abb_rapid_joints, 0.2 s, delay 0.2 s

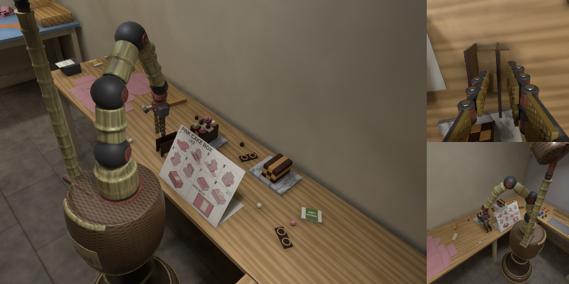R joints -21 11 40 98 0 31 41, 491 174 137, -1 -1 -100, 35 94 -1, 26. Torso joints 312. Base. Camera -511 -721 1222, 66 38 -65, 54 -84 7
MoveAbsJ [-20.6,11.2,39.8,98.3,-0.2,31.0,41.0], vmax, fine, tool0;
g_MoveTo 26.1;
Set_torso [311.6];
Set_base [0.0,0.0,0.0];

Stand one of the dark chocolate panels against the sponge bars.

MoveAbsJ [-20.0,14.7,41.3,96.3,-0.4,27.8,40.7], vmax, fine, tool0;
Set_base [-0.1,-0.2,0.0];
